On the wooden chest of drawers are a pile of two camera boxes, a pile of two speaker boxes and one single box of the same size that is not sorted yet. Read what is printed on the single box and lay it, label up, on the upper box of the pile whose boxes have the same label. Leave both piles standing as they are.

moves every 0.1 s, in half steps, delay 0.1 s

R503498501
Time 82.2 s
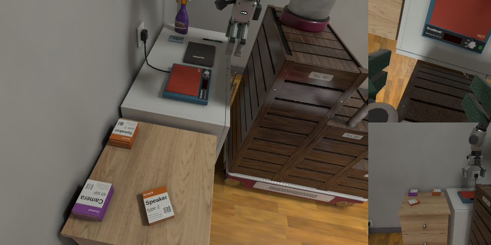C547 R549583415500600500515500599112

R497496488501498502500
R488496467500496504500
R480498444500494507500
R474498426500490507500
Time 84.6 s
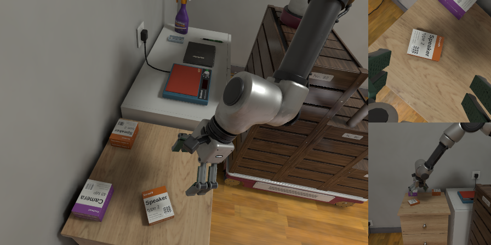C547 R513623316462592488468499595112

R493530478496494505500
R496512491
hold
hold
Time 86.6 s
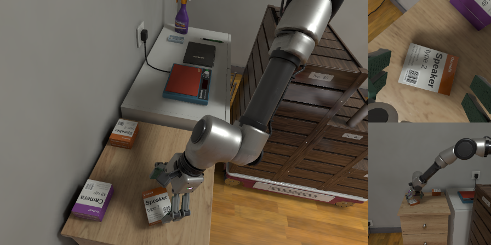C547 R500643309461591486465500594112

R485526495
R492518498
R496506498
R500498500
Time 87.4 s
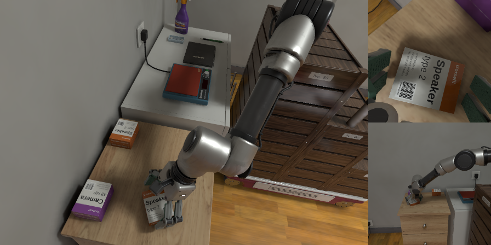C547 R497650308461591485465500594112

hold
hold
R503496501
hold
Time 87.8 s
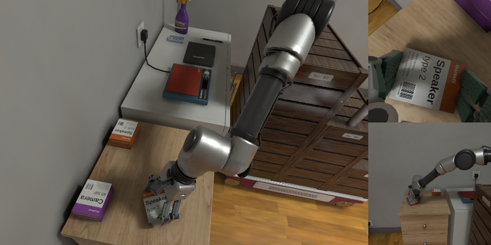C547 R497650308460591485465500594089

R503492501
R500474504500502500496
R497450509
R490430525500508500500
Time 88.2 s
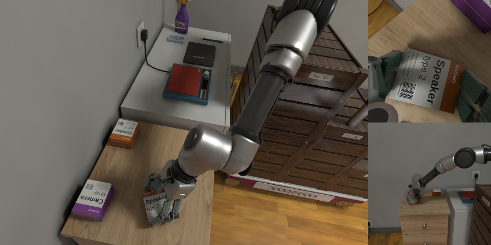C547 R496645309460590485466500594089

R484422541500514500500
R475422561502520499500
R467432578502524499500
R459444591502526499500
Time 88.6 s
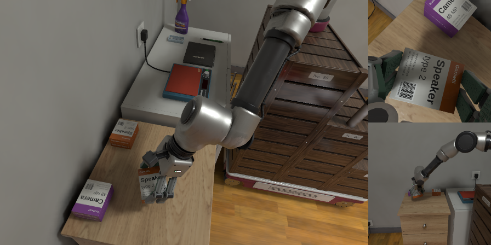C547 R491630320459591490478500598089

R456456595500526500500
R454468599500526500500
R455476600503528501500
R455484603503526501500
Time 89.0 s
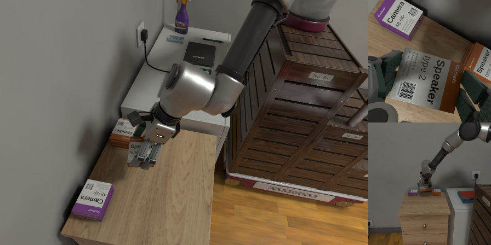C547 R481623341458591499497500600089

R455490600500524500500
R458498596500520500500
R461506587501516502500
R471516569501510502500
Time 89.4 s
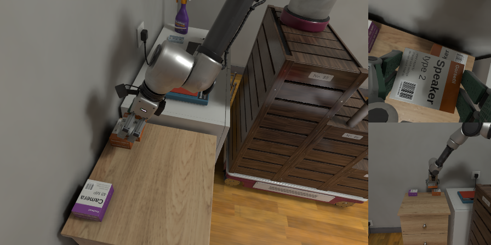C547 R471623361458591505512500599089

R481520548
R492512524
R498502508
hold
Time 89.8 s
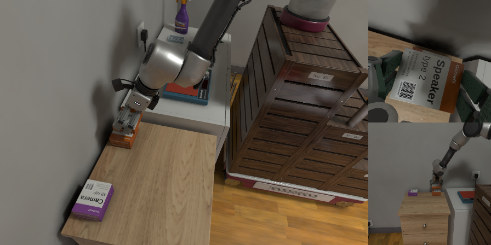C547 R469627367458591506514500599089

hold
R489508502
R477522505500502500500
R478536507
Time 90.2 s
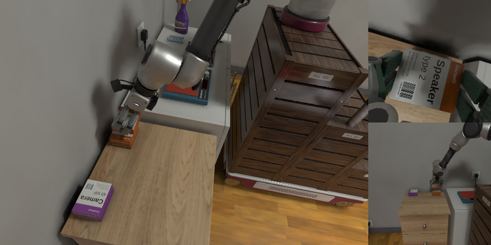C547 R467629367458591506514500599089

R484538505
R492532503
R496520500
R500512500
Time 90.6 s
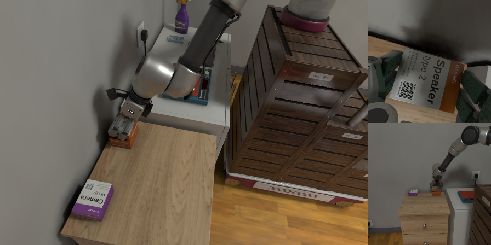C547 R464637368458591507515500599089

R503508501
hold
hold
hold
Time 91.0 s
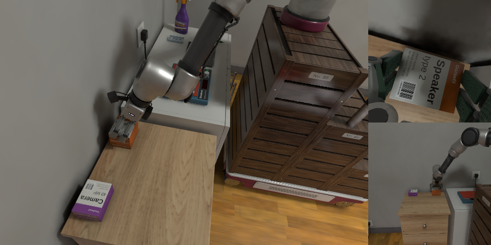C547 R464638368458591506515500599089

R501496502500500500523
hold
hold
hold
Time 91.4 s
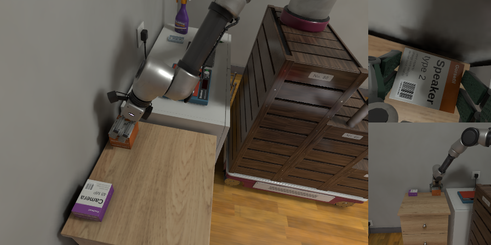C547 R464639368458591506515500599107

hold
hold
R503494501
R512478500
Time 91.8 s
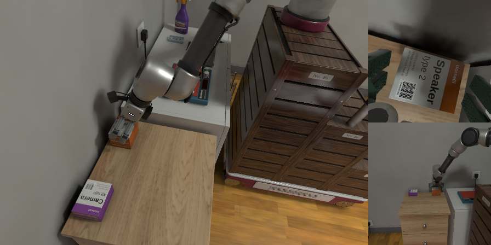C547 R464638368458591506515500599112

R521456499
R532434498
R540422500
R546418501
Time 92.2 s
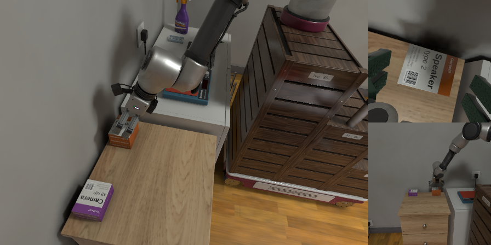C547 R470627367458590506515500599112

R547422503
R544434505
R534448504
R519472504
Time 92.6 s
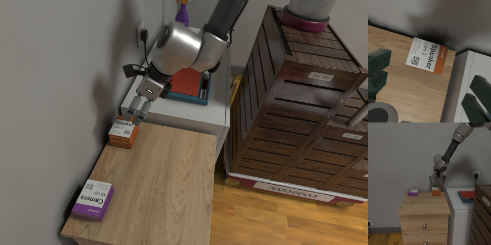C547 R478613368458590506515500599112

R509488503
hold
hold
hold
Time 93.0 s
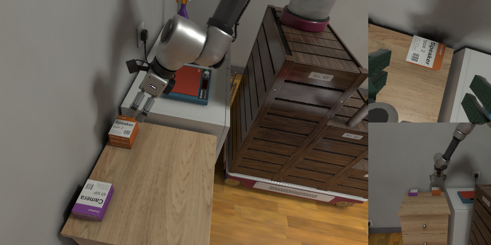C547 R479612368458591506515500599112

hold
hold
hold
hold
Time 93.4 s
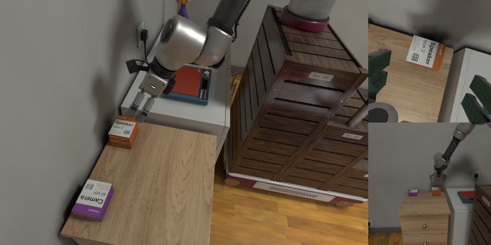C547 R479612368458591506515500599112

hold
hold
hold
hold
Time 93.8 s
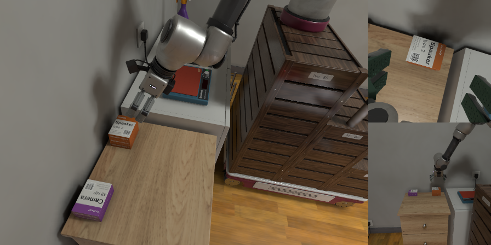C547 R479612368458591506515500599112

hold
hold
hold
hold
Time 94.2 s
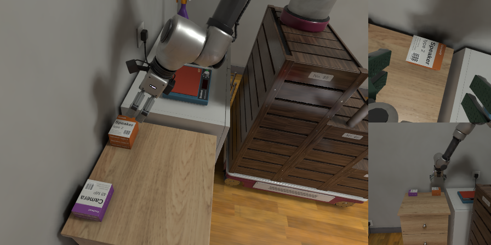C547 R479612368458591506515500599112

done
